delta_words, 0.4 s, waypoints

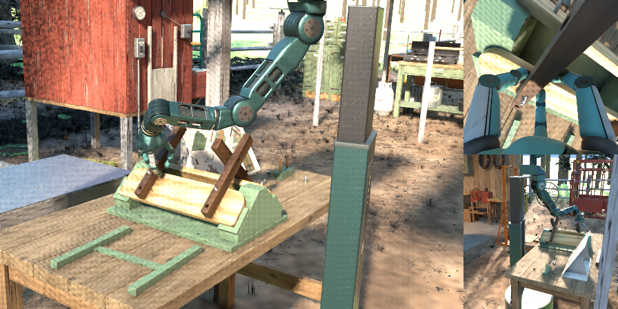R -222 492 1738, 19 91 37, 84 4 -53, 37, tips 0 -35 153, 20 12 151, -19 11 151. Base. Camera 641, 1 25 97, 100 -4 0

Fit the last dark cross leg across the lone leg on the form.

R right 0 open 19t500498499i512507501m488507502 B500500500
